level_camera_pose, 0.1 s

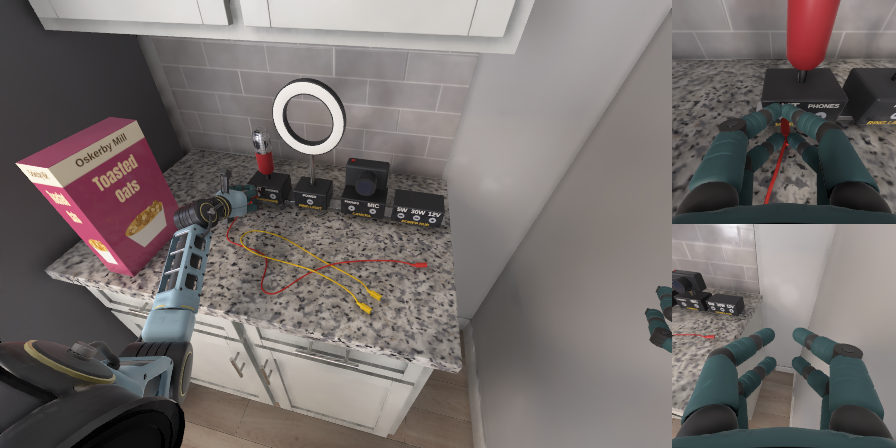R 447 333 197, 10 32 94, 99 -7 -8, 18, tips 19 -17 131, 19 17 131, -19 17 131, -19 -17 131. L -246 494 653, 24 40 89, 97 0 -26, 0, tips 18 3 132, 19 -8 133, -19 -7 131, -19 12 132. Base. Camera 554, 0 68 73, 100 0 0
R612583299510532594599493492018t500500500i500500500m500500500r500500500 L438623413524540589597500474000t500500500i500500500m500500500r500500500 B500500500

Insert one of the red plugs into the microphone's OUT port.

L439624415524539589597500474000t500494498i500509496m500506498r500492497
